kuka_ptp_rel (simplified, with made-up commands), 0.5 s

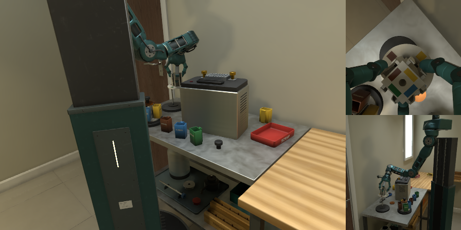R joints 59 22 80 58 -107 75, 414 -294 193, 35 6 -93, -52 -82 -25, 55, tips 0 -35 151, 31 18 152, -32 18 152. Torso joints 842. Base. Camera -878 -137 470, 93 -9 -36, -12 -99 -9

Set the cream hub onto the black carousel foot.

PTP_REL {A1 -4.66, A2 -0.84, A3 0.20, A4 -0.55, A5 3.72, A6 2.81}
GRIP(40.1)
